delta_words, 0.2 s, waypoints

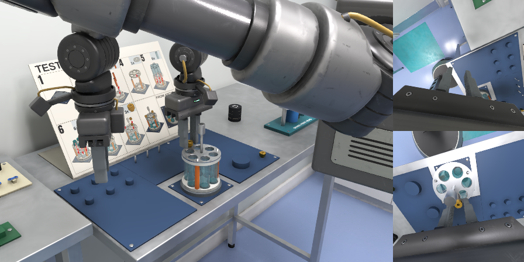R -13 400 822, 0 100 0, -70 0 -71, 24. L -163 347 588, 0 100 0, -14 0 99, 29. Base. Camera 492, 0 42 91, 100 -1 0

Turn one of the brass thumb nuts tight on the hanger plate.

R right 1 cw 14 close 24 L right 0 B500500500
